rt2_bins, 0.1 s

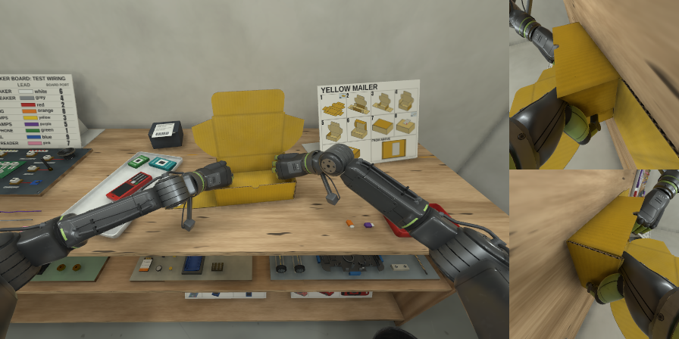R 639 -108 40, 81 -4 -59, -9 98 -19, 4, tips 19 39 122, 21 58 124, 4 57 122, -13 60 122, -28 62 109. L 613 118 43, 88 16 -45, -18 98 0, 0, tips 17 -37 106, 19 -51 108, 7 -45 63, -10 -43 56, -22 -42 51. Base. Head 0 39. Camera 106 0 473, 78 0 -63, 0 -100 0

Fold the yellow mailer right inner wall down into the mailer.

0 128 128 128 128 128 128 255 127 126 130 128 129 129 128 128 128 128 128 128 128 128 128 128 128 128 128 128 128 254 128 128 128 128 128 128 128 128 128 128 128 128 128 128 128 128 128 128 128 128
